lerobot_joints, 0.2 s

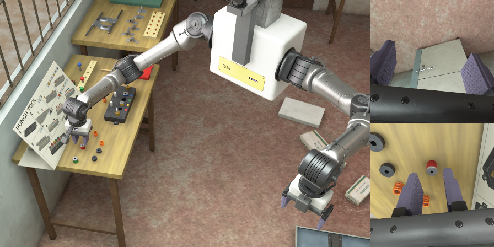R joints 35 41 -26 75 -133 97 -21, 558 -442 55, 0 0 -100, 49 -87 0, 32. L joints 123 53 -119 63 108 -98 6, 577 511 436, 0 0 -100, 0 100 0, 94. Torso joints 366. Base. Camera 1327 685 1428, -57 -44 -70, -62 78 2
{"right_j1.pos": 35.4, "right_j2.pos": 40.7, "right_j3.pos": -25.8, "right_j4.pos": 75.2, "right_j5.pos": -132.8, "right_j6.pos": 96.9, "right_j7.pos": -20.7, "right_grip.pos": 34, "left_j1.pos": 123.4, "left_j2.pos": 53.0, "left_j3.pos": -118.5, "left_j4.pos": 63.1, "left_j5.pos": 107.7, "left_j6.pos": -97.9, "left_j7.pos": 6.4, "left_grip.pos": 100, "t1.pos": 366.2, "forward.pos": 0.0, "left.pos": 0.0, "turn_left.pos": 0.0}

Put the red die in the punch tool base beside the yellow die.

{"right_j1.pos": 34.9, "right_j2.pos": 40.1, "right_j3.pos": -26.3, "right_j4.pos": 73.5, "right_j5.pos": -133.3, "right_j6.pos": 95.1, "right_j7.pos": -20.8, "right_grip.pos": 34, "left_j1.pos": 123.4, "left_j2.pos": 53.0, "left_j3.pos": -118.5, "left_j4.pos": 63.0, "left_j5.pos": 107.7, "left_j6.pos": -98.0, "left_j7.pos": 6.4, "left_grip.pos": 100, "t1.pos": 366.1, "forward.pos": -0.1, "left.pos": 0.0, "turn_left.pos": 0.0}
